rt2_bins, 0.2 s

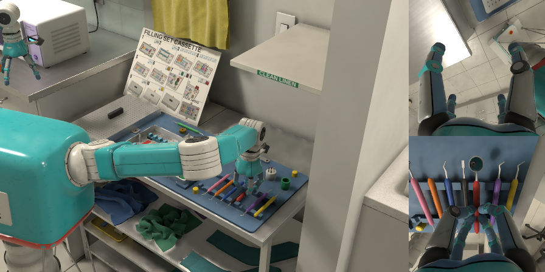R 315 -622 806, 1 0 -100, -90 -44 -1, 10, tips 0 -11 123, 13 0 123, 0 12 123, -12 0 123. L 410 249 1010, 0 0 -100, 0 -100 0, 126, tips 0 73 123, 73 0 123, 0 -73 123, -73 0 123. Base. Camera -861 -921 1789, 78 29 -55, 35 -94 0

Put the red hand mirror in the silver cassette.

0 138 154 141 128 128 128 255 128 128 128 128 128 128 128 128 128 128 128 128 128 128 128 128 128 128 0 128 128 128 128 128 128 128 128 128 128 128 128 128 128 128
